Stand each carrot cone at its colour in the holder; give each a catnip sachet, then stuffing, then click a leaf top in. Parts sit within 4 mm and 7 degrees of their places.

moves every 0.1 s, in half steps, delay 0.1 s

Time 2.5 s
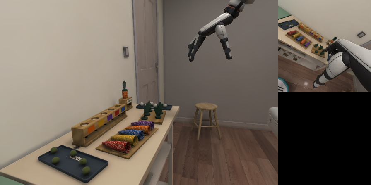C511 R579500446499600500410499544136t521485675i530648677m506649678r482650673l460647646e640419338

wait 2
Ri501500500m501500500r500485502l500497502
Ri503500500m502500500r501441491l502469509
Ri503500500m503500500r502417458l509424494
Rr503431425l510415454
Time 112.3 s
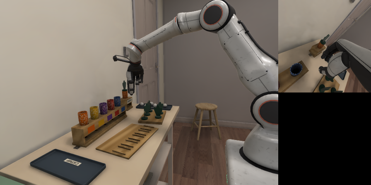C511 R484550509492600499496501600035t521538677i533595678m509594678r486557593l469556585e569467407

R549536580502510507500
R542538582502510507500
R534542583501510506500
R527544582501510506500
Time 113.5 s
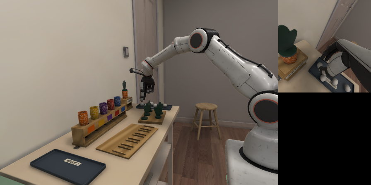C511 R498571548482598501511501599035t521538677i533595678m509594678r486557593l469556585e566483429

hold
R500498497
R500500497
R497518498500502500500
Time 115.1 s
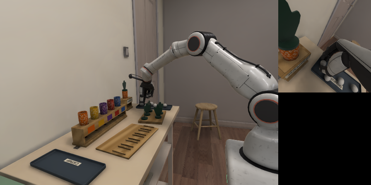C511 R497580547482598502512501599024t522544677i533588678m509589678r486557593l469556585e564486431

R501494498t500504500
R501480496t500502499i500498499m500499499l501500499
R503462490500498500500t500504499i500496499m500498499r500501497l501500497
R500448464501492498500r500500496l501500496
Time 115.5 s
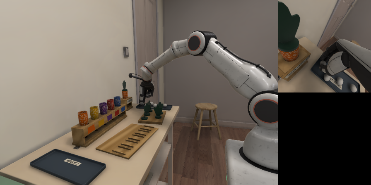C511 R497576547482598502511501599017t522547676i534584678m509586677r486557593l470556584e565484429

R496444441501488496500r500500496
R488440424501484496500r500501496l500501497
R483440415501482493500l500501497
R474444413499482492500
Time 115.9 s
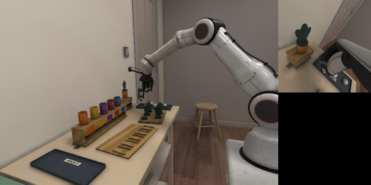C511 R495564532485599501501499600015t522548676i534582678m509585677r486558587l469557579e569473418

R469446414499480492500r500501499
R463450415498480493500r500501499
R457452415498480493500
R448456418498480493500
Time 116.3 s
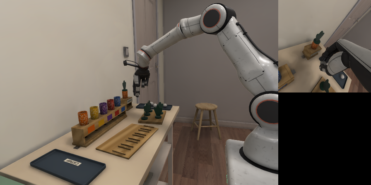C511 R487553514490600500486499599015t522548676i534582678m509585677r486559586l469557578e571466407

R442458421499480494500
R435462424499480494500
R431468425498480493500
R428474433498480493500
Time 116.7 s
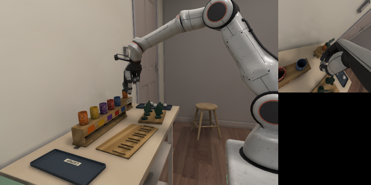C511 R473545497495600499472499596015t522548676i534582678m509585677r486559586l469557578e569465401

R431478443499482494500
R440488453501486496500
R455502467500490497500
R474516482
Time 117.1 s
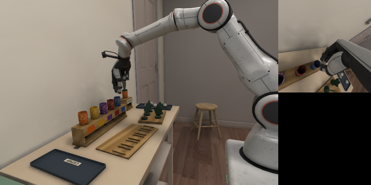C511 R460543487500600500462500592015t522548676i534582678m509585677r486559586l469557578e563467400

R492522494499498502500
R501518498
hold
hold
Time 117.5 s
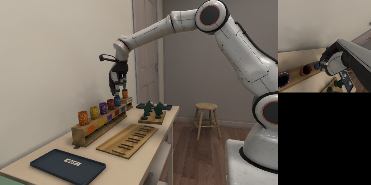C511 R459547486500600499461500592015t522548676i534582678m509585677r486559586l469557578e562468400

hold
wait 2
Rt499500500i500501500m500501500
Rt500492501i500510501m500509501r500500503l501500502
Rt500483501i500517501m500517501r500499506l501499505
